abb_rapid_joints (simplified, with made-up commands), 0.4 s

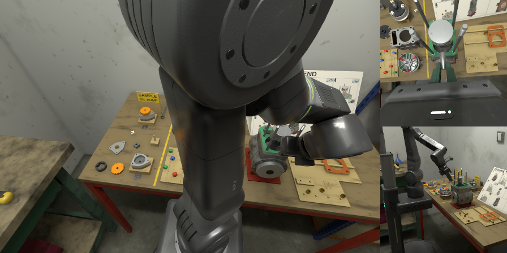R joints 52 4 113 32 49 109, 288 -235 1054, 49 2 -87, 2 -100 -1, 13. Torso joints 474. Base. Head 9 46. Camera -91 12 1517, 69 11 -72, 15 -99 0
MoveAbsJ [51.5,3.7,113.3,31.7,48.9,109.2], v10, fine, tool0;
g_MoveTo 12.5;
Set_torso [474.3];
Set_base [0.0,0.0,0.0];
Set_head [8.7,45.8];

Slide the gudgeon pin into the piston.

MoveAbsJ [48.9,5.0,112.9,31.7,46.9,111.2], v40, fine, tool0;
g_MoveTo 0.0;
Set_head [8.5,45.7];
